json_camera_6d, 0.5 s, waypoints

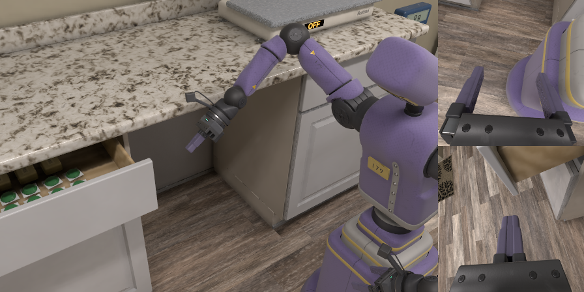R -75 3 1096, -67 74 -4, -41 -33 85, 0. L 375 336 1044, -52 10 85, 78 -35 52, 68. Camera 1503, 0 -80 -60
{"right": {"position": [-0.075, 0.003, 1.096], "rotation": [-0.615, -0.587, -0.526, -0.415, -0.327, 0.849], "gripper": 0.000}, "left": {"position": [0.375, 0.336, 1.044], "rotation": [-0.349, -0.931, -0.109, 0.776, -0.353, 0.522], "gripper": 0.068}}

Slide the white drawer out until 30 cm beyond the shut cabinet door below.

{"right": {"position": [-0.187, -0.018, 1.033], "rotation": [-0.621, -0.598, -0.507, -0.419, -0.293, 0.859], "gripper": 0.000}, "left": {"position": [0.375, 0.336, 1.044], "rotation": [-0.348, -0.931, -0.109, 0.776, -0.352, 0.523], "gripper": 0.068}}
